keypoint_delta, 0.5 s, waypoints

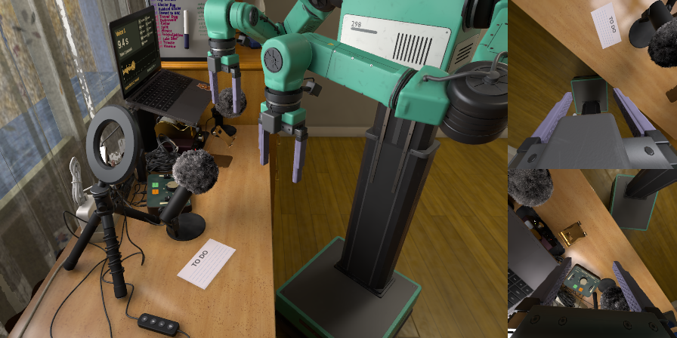R -79 367 866, 0 100 0, 70 0 -71, 80. L 54 387 575, 0 100 0, -70 0 71, 80. Camera 609, 0 56 83, 100 0 0

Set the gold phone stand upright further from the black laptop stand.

R490518513520501511484499483 L500500500
